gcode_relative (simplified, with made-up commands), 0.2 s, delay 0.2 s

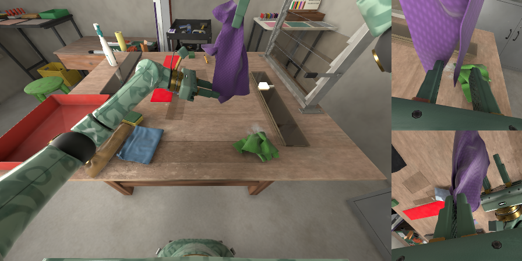R 592 -100 422, 37 6 -93, -90 29 -34, 3. L 584 -64 231, 6 -95 -31, -100 -6 -2, 36. Base. Head 0 50. Camera 182 0 497, 64 0 -77, 0 -100 0

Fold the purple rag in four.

T1 G91 G1 X0.0 Y0.0 Z0.0 A0.0 B0.0 C0.0 S5.7
